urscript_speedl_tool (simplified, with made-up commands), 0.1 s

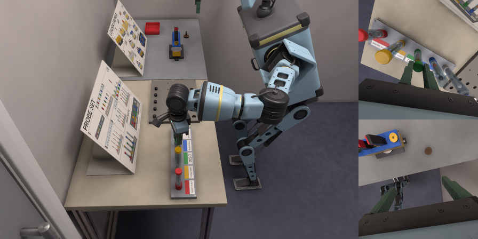R 109 717 1680, 0 100 0, -2 0 100, 110. L -7 814 714, 0 100 0, -31 -1 95, 24. Base. Camera 935, 0 70 71, 100 0 0

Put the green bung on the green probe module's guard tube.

right: speedl(in_tool([0.000, 0.000, 0.000, 0.00, 0.00, 0.00]), a=5)
right: rq_move(0)
left: speedl(in_tool([-0.004, 0.000, 0.033, 0.00, 0.00, 0.00]), a=5)
left: rq_move(255)
set_base([0.000, 0.000, 0.00])
